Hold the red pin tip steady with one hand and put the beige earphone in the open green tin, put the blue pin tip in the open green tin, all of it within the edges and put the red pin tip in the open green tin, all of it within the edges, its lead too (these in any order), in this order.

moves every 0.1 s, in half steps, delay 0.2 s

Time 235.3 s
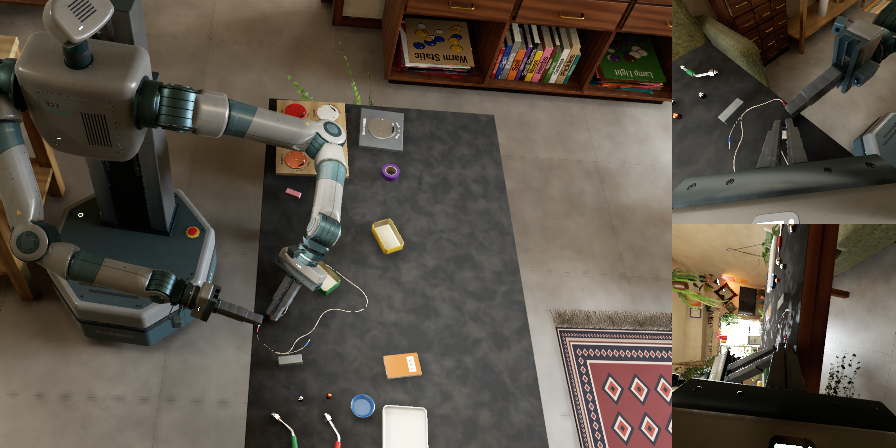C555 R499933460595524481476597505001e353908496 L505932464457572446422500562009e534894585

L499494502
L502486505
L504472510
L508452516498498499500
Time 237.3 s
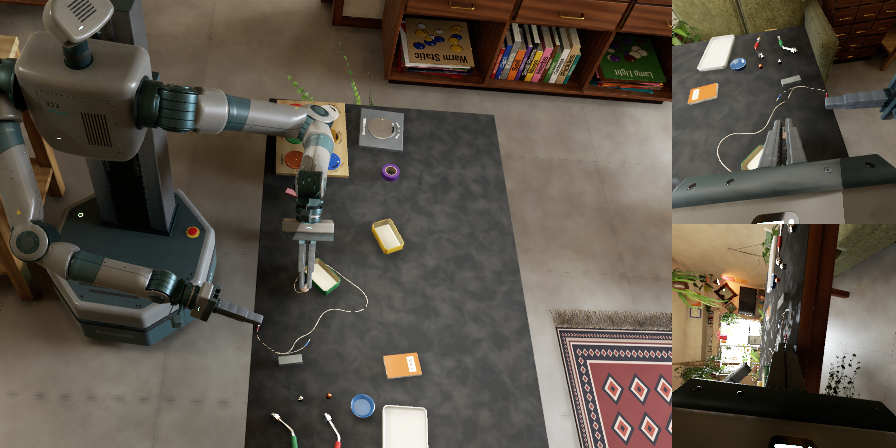C555 R499933460595524481476597505001e353908496 L527918480507572431400500491007e525900605

L544494535500454500500e489516506
L545504538500462500500e486516514
L545514538500472500500
L540520534
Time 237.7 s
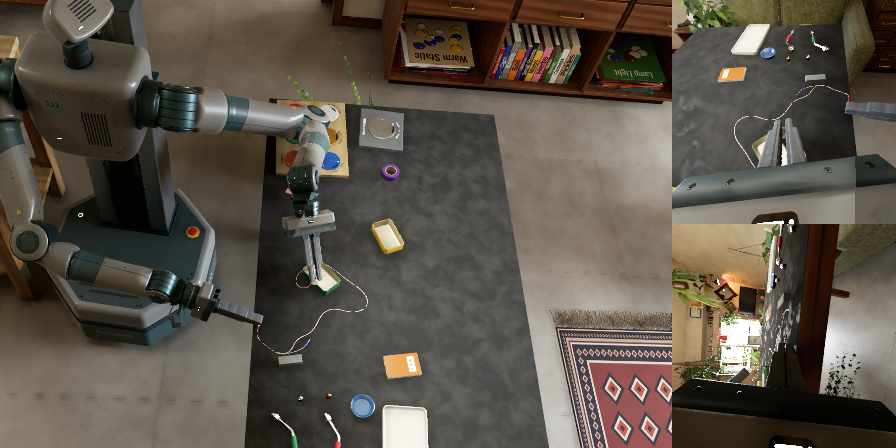C555 R499933460595524481476597505001e353908496 L535918486524572435406500465007e523903607

L532520528
L518514518
hold
hold
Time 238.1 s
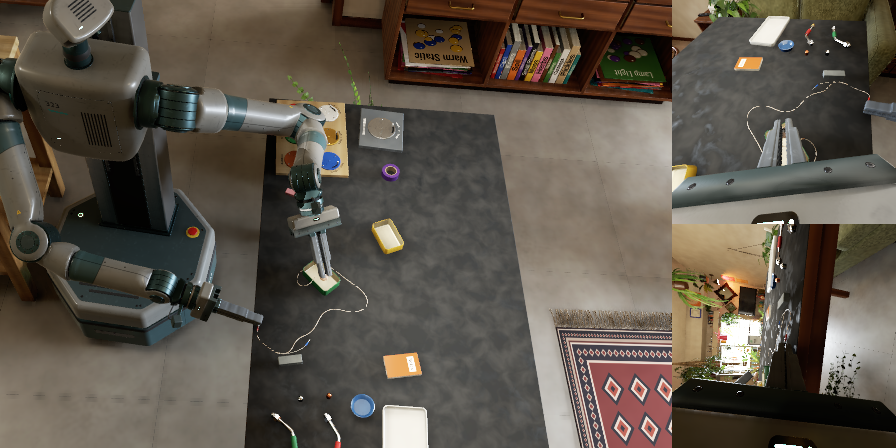C555 R499933460595524481476597505001e353908496 L540921489527572436408500460007e520905610

hold
hold
L499504502
L499514502
L499530502
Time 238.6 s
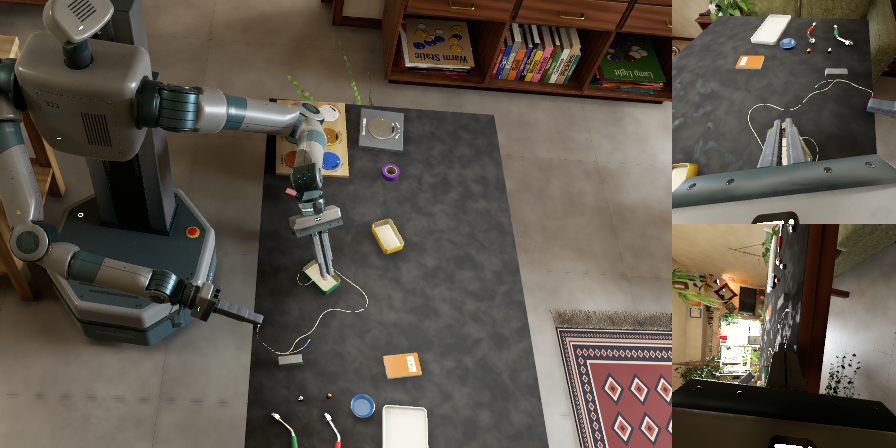C555 R499933460595524481476597505001e353908496 L540921490527572436408500460007e520905611

L501540503
L501544503
L499540502
L499530502
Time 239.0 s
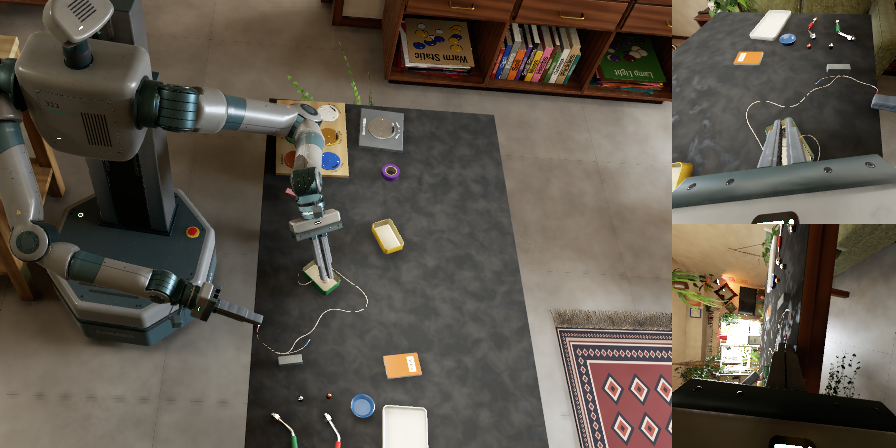C555 R499933460595524481476597505001e353908496 L541927490527572436408500460007e518908612

L499518502
hold
hold
hold
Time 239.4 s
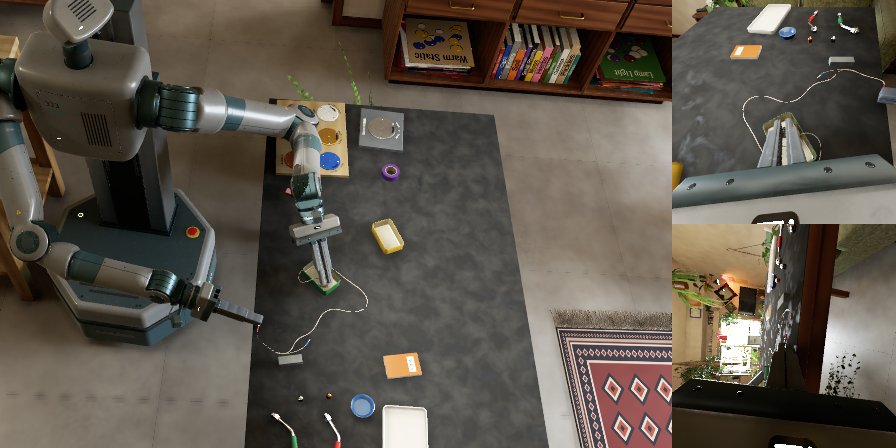C555 R499933460595524481476597505001e353908496 L541931490527572436408500460007e516910613

hold
L497496501500500500508
hold
hold
L499498502
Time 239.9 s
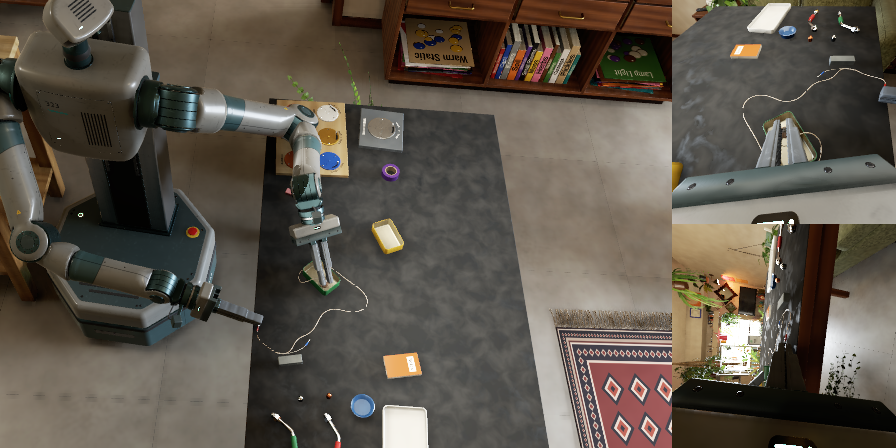C555 R499933460595524481476597505001e353908496 L541931490527572436408500460015e516910613

L498492504e503494503
L498482506e505492504
L494466509e510484502
L489450511e515478500
L473444498503506499500
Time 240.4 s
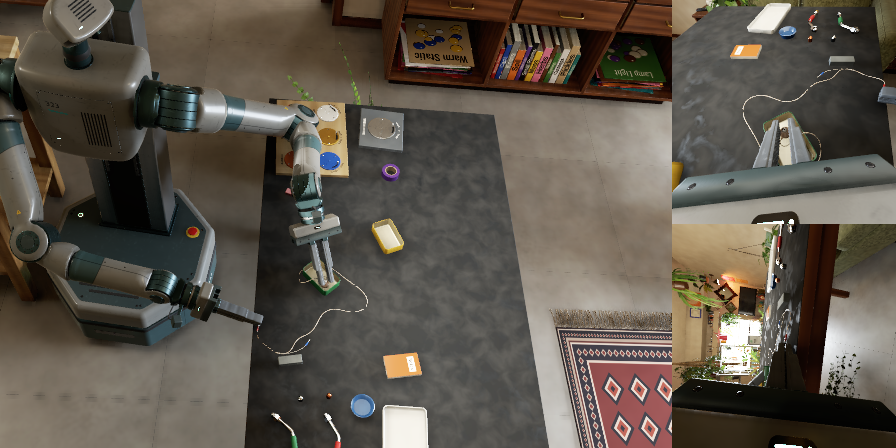C555 R499933460595524481476597505001e353908496 L541930490527572436408500460015e516909613

L452448474506516500500
L428462443511526500500
L409474417513534501500
L394482400516540502500e579430381
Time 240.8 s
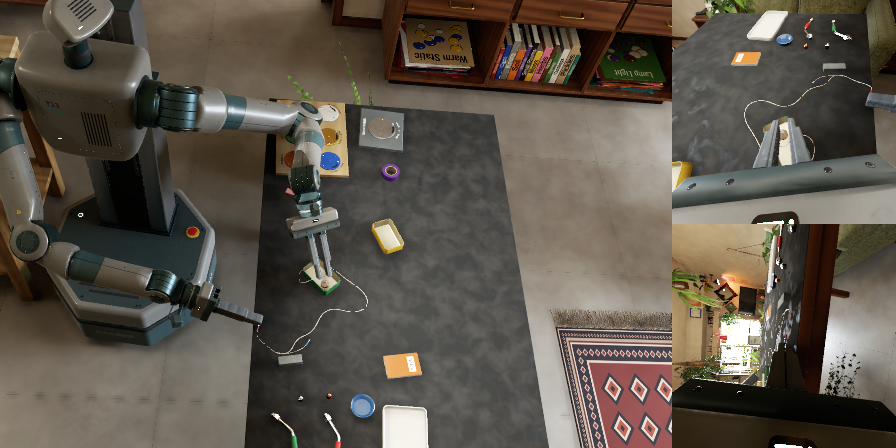C555 R499933460595524481476597505001e353908496 L536922489525573436407500464015e522904609

L388486394516542502500e579416366
Re503498499 L386486393519544501500e574402355
L386486393517544500500e564392349
L388486394516544502500e552380346
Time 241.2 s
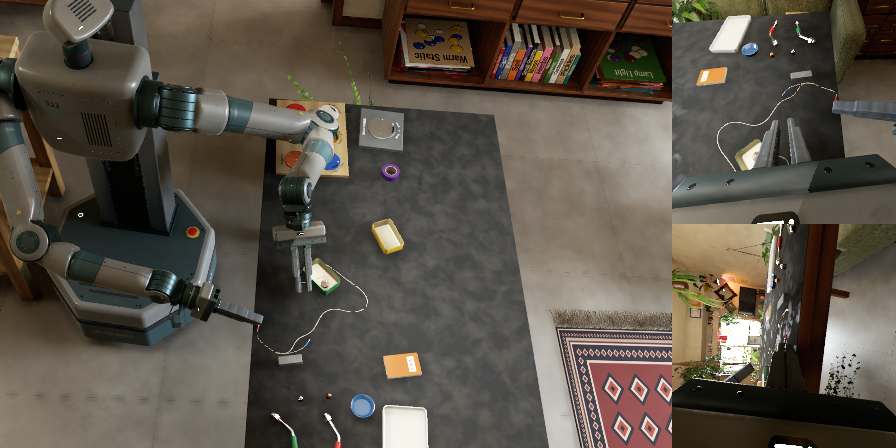C555 R499933460595524481476597505001e353908496 L521920473511579439401502484015e534892589

L387488396516544502500e540362344
L401500410514538502500
L421518433512530503500
L448534464508520501500
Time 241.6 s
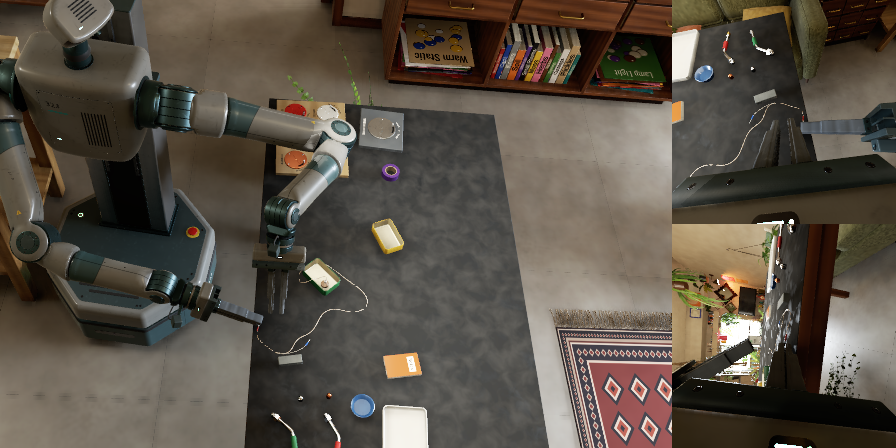C555 R499933460595524481476597505001e353908496 L503919456497584446400502508015e542872565

L473540487504512502500
L489534500
hold
hold
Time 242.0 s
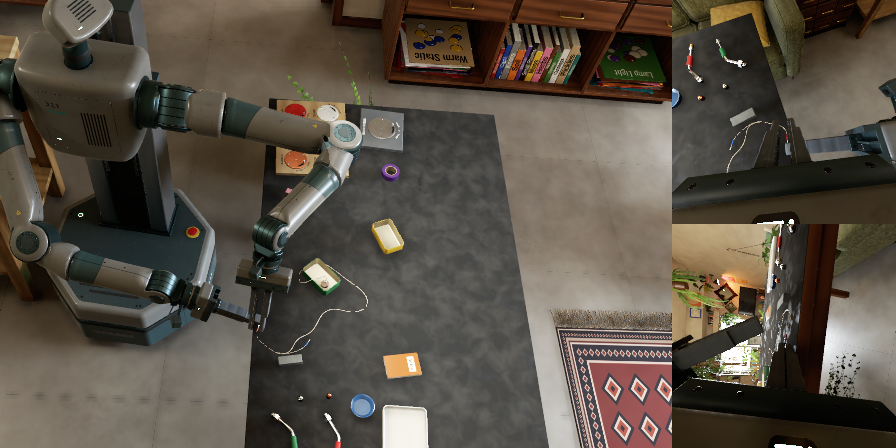C555 R499933460595524481476597505001e353908496 L495924449491587451402501519015e543863556

hold
hold
L500506504500500500497
L500516506
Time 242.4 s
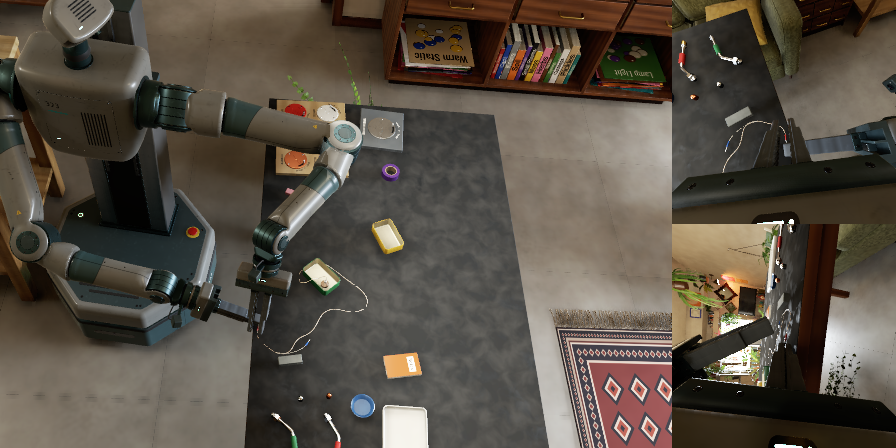C555 R499933460595524481476597505001e353908496 L495926449490587451402500520015e543863557

L501528509
L502532512
L500528511
L501520509
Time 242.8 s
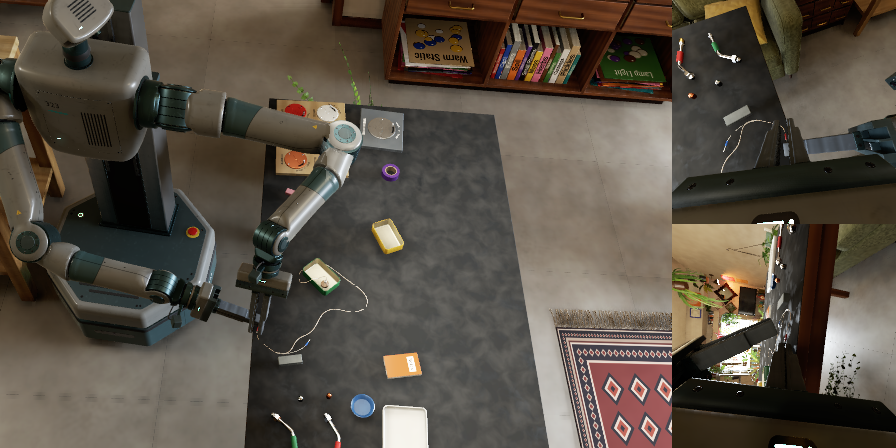C555 R499933460595524481476597505001e353908496 L495929450490587451402500520012e543864557

hold
hold
hold
L499498502500500500497
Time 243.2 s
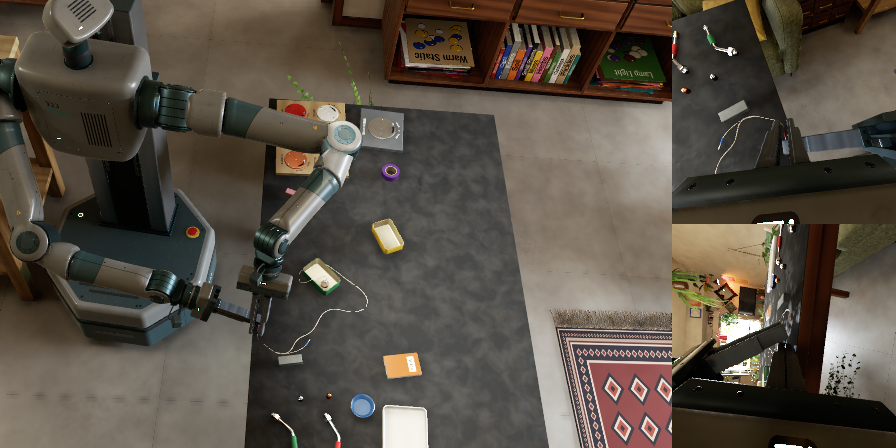C555 R499933460595524481476597505001e353908496 L496932451490587451402500520012e543865558

L497498501500500500497
L497498501500500500497
hold
L499496502498500499497
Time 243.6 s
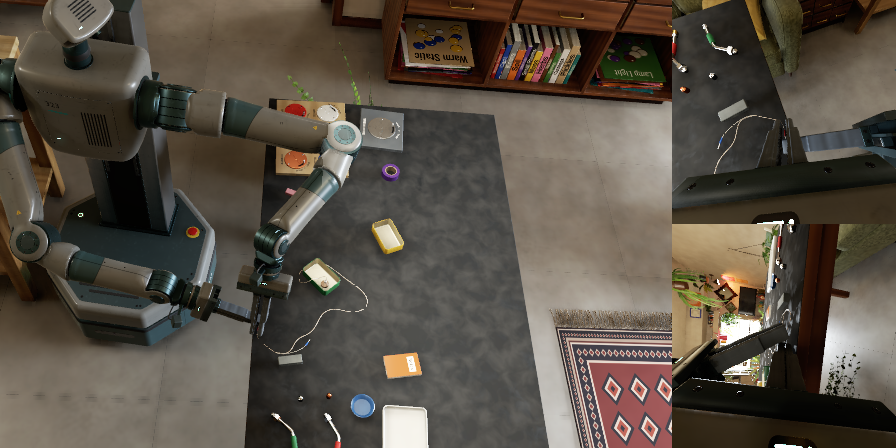C555 R499933460595524481476597505001e353908496 L496932451490587451402500520003e543865558

hold
hold
L499498502500500500505
hold
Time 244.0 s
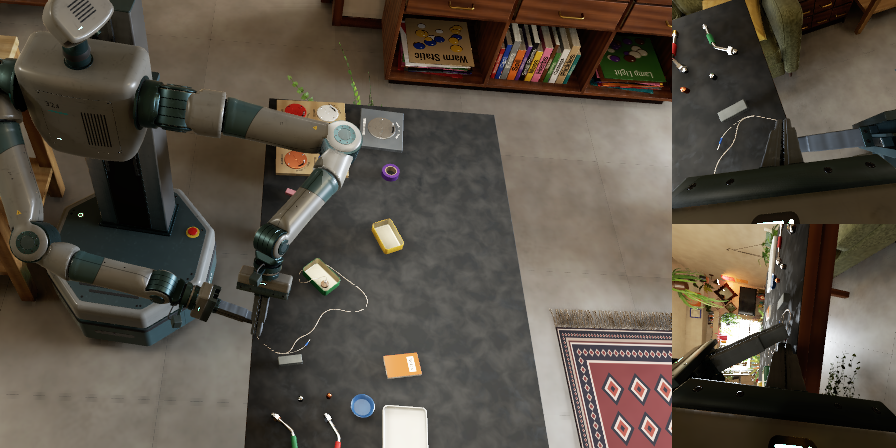C555 R499933460595524481476597505001e353908496 L496932451490587451402500520002e543866559

hold
hold
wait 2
R497496503498500499510
R497496503498500499508
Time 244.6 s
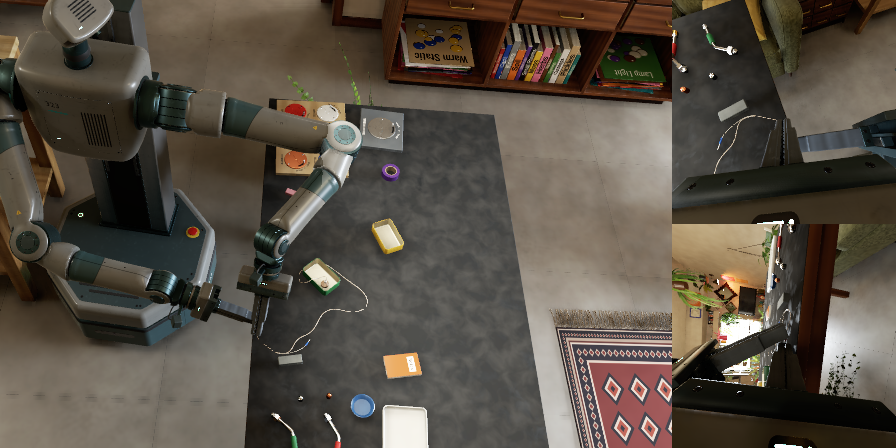C555 R499934460595524481476597505001e353908496 L496933451490587451402500520002e543866558

hold
hold
R494496504
R486494507
R471486512e473516498 L499488502
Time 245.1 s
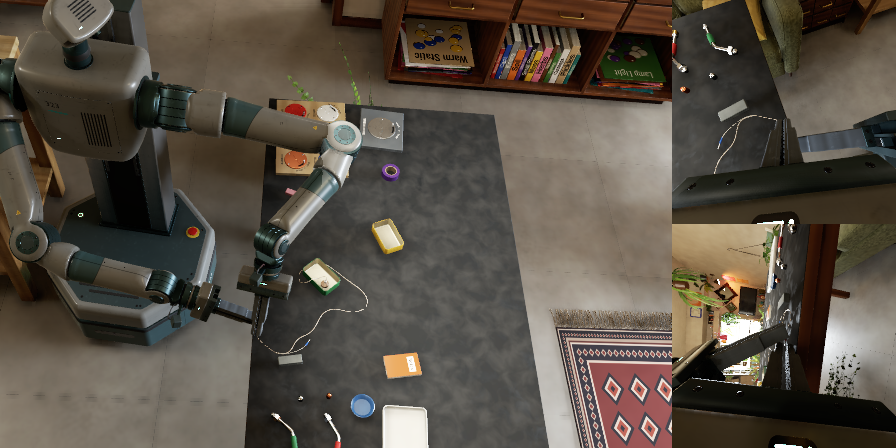C555 R499933460595524481476597504007e353909496 L496933451490587451402500520002e543865558

R453472515501498503500 L499476502
R439454518500496504500 L505456504e501506509
R431432521501492507500 L514436508497500501500e500516522
R428416522501490507500 L530426523493502501500
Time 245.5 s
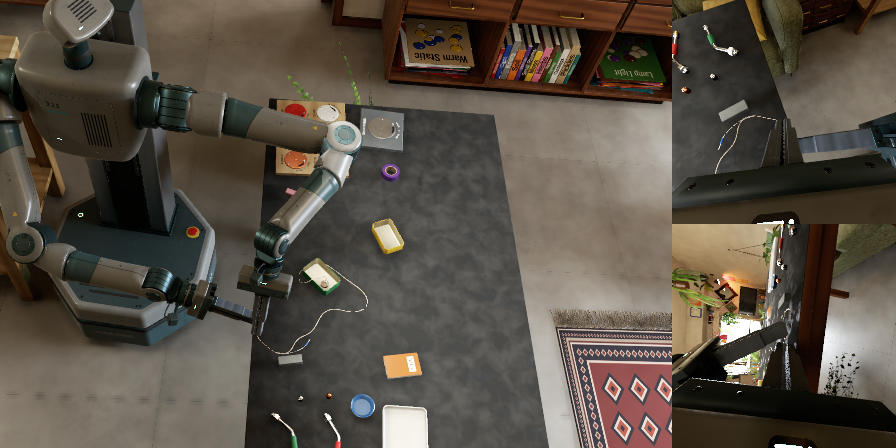C555 R494931461595525481476597505007e346911496 L496931451490587451402500520002e543866559

R426406524501488509500 L549432548488504504500
R426402524501488509500 L567446573483506504500
R427400524501488509500e429418445 L580456589479506504500e460624641
R434410523501488509500e440416452 L585464599476506505500e449616646
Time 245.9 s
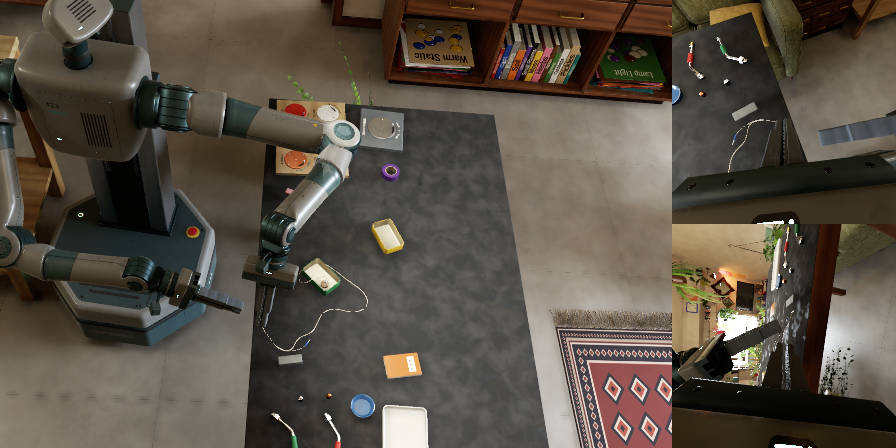C555 R481917464595530487471596504007e334906489 L503920456488584447402500522002e541878571

R447426519501490507500 L588466603476506505500
R464450513502492505500 L588466603476506505500
R479472509 L588462601476506505500
R490486504 L580448591479504504500
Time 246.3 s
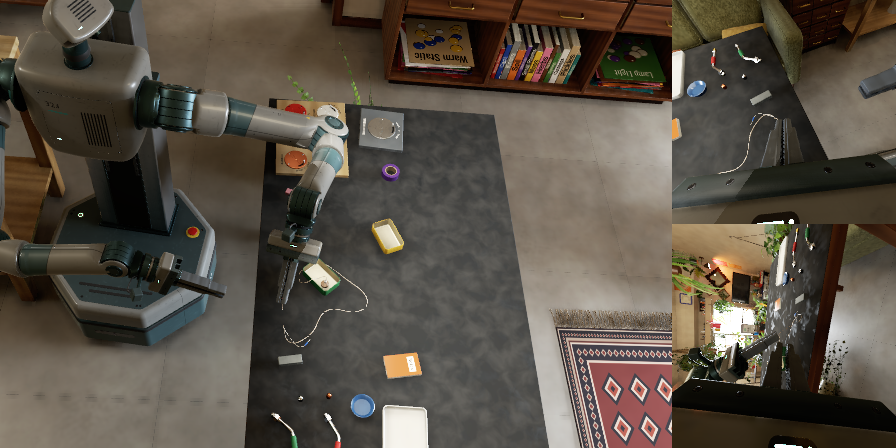C555 R473906467594533491467594503007e326895483 L514915470484577438403499525002e532895593

L565424574479502504500
R498496504 L546396556481498503500
L532372539483494504500e505484509
L522354526484492502500e519470490
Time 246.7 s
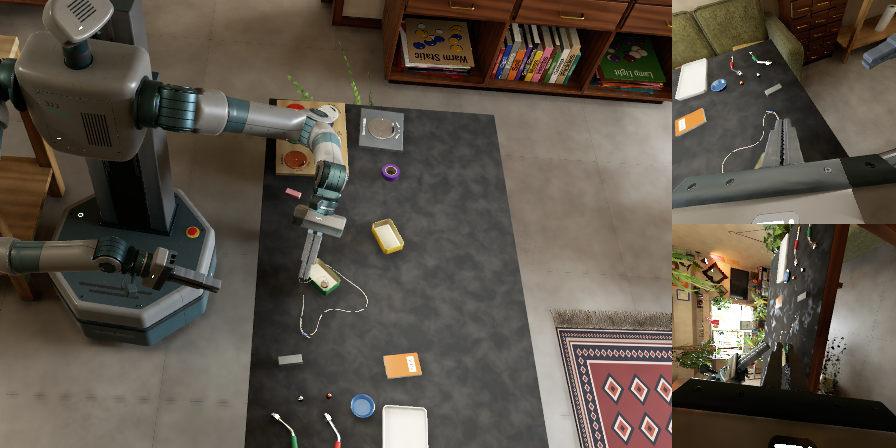C555 R472904468594534493466594503007e325893482 L526906483480568430404500527002e525902604

L516346519484490502500e526460483
L514344519484490502500
L514344519483490504500
L514344519483490504500
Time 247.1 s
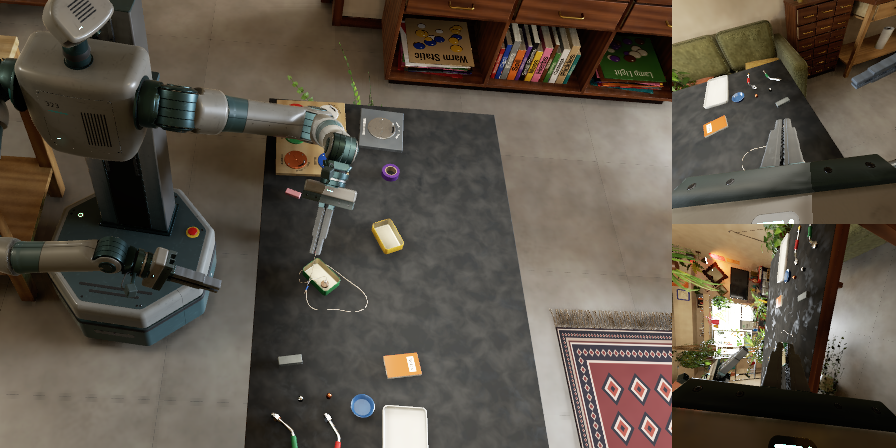C555 R472904468594534493466594503007e325893482 L530881488483561422402501522002e529896602

L514344519485490505500
L513344521486490503500
L513342521484490502500e533438455
L514342519484490502500e532436453
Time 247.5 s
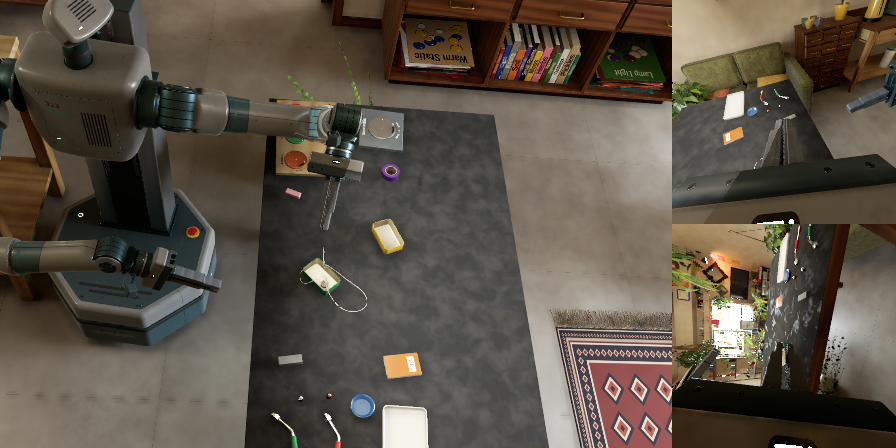C555 R472904468594534493466594503007e325893482 L533860490486555417401500517002e534889596

L510342517481492503500e530436447
L510342513480492502500e528436442
L507340509475494503500e525436439
L505338509473494502500e523434434
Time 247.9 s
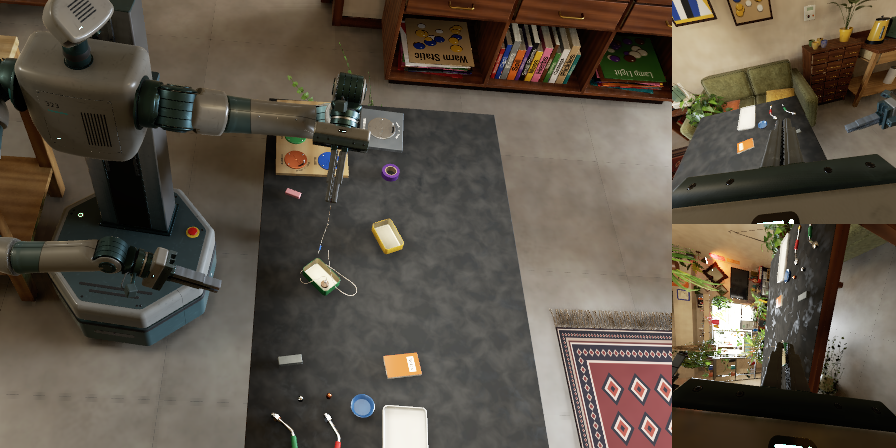C555 R472904468594534493466594503007e325893482 L535836493489547412401500512002e539878588

L503338508471494501500e520432430
L503336508471494501500e516430433
L503338508471494501500e513426425
L503338508471494501500e509422419
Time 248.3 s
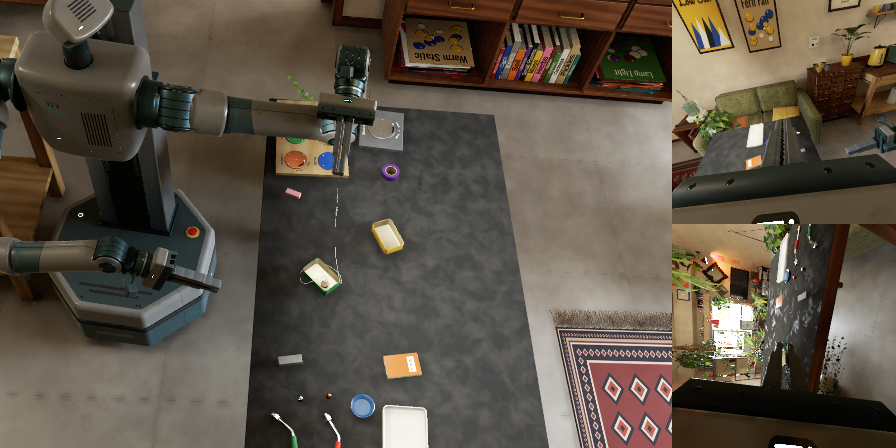C555 R472904468594534493466594503007e325893482 L536811494492535407400500509002e542867577

L503338508471494501500e502418415
L503338508471494501500e502412416
L503336510471494503500
L503338510473494502500
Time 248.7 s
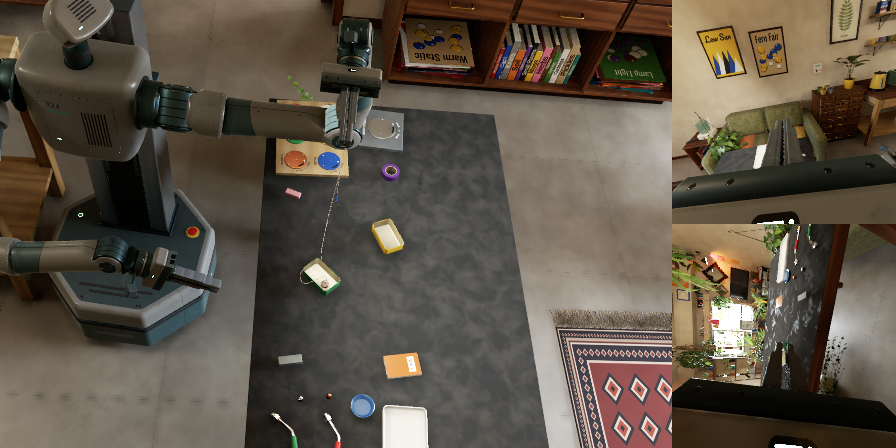C555 R472904468594534493466594503007e325893482 L537786495494520402400501506002e544854563

L502340512473494502500
L501352509478496502500e484406465
L501368509482496501500e482410475
L500392506
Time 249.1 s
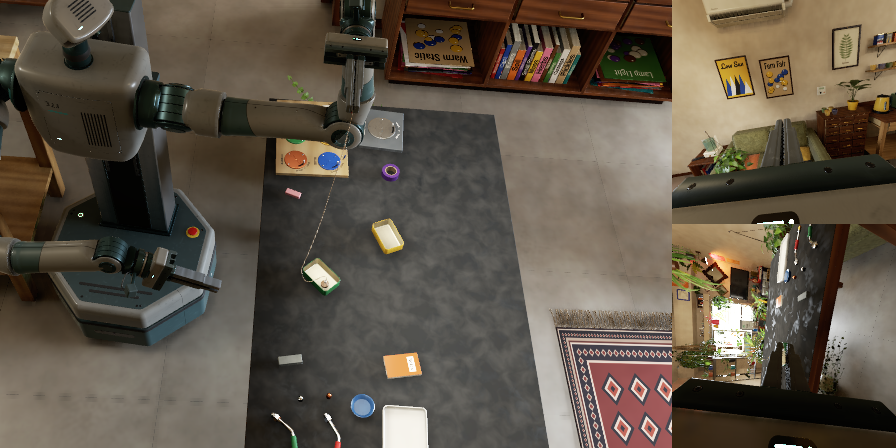C555 R472904468594534493466594503007e325893482 L538761496496507400400500504002e542838554

L500418506
L498446504
L498470504
hold
